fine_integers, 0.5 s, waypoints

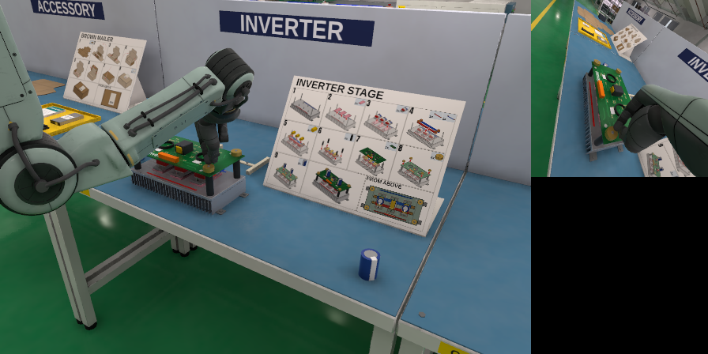R 499 14 130, 5 4 -100, 60 80 6, 0, tips 12 58 140, 23 62 146, 8 54 75, -14 51 68. Base. Camera -118 -542 517, 74 49 -46, 55 -84 0
49915,1430,12955,9877,29473,804,0,1175,5842,14022,2295,6170,14612,848,5375,7539,-1373,5128,6760,0,0,0

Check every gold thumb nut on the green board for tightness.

48949,1244,12431,9807,29658,695,2721,1738,2388,14626,2328,9028,15292,750,5263,8933,-1366,4857,7832,8,0,-1
